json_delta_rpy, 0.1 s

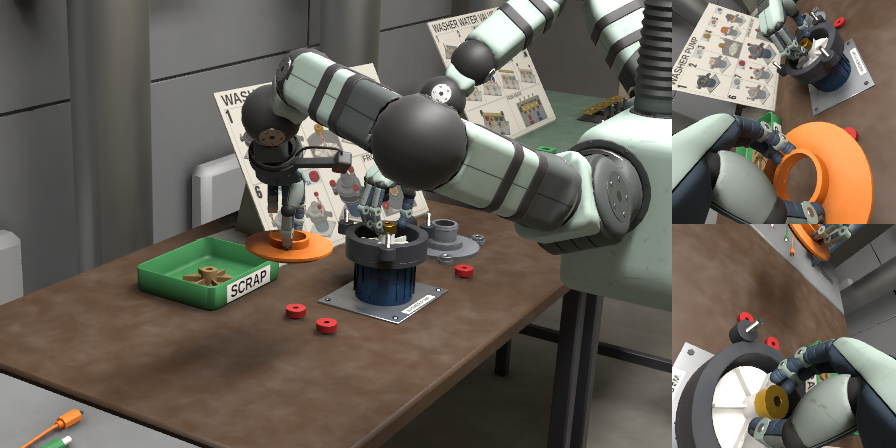R 426 9 120, -1 -1 -100, 43 90 -1, 33, tips 13 17 104, 20 62 106, 5 62 105, -9 35 51. L 426 275 177, -1 0 -100, -47 88 0, 45, tips 12 -9 105, 20 -67 106, 5 -68 105, -9 -36 47. Base. Camera -330 1405 643, 49 -81 -32, -85 -53 3

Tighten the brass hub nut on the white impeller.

{"right": {"position": {"x": 0.1, "y": -0.4, "z": 0.3}, "rotation": {"roll": 0.1, "pitch": 0.1, "yaw": 12.8}, "grip": 0.42}, "left": {"position": {"x": 0.3, "y": -0.2, "z": -0.1}, "grip": 0.38}}
